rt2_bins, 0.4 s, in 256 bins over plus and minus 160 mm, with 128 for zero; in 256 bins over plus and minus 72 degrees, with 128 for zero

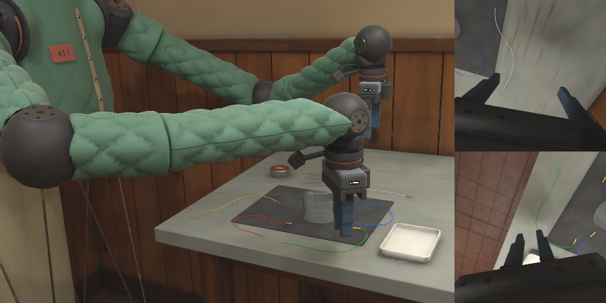R 871 -149 60, -1 0 -100, -53 85 0, 24. L 843 264 145, 0 0 -100, 0 100 0, 110. Camera 1086 -1061 487, -42 86 -28, 90 42 -6

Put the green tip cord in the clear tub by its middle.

0 128 141 113 127 128 132 200 128 128 128 128 128 128 0
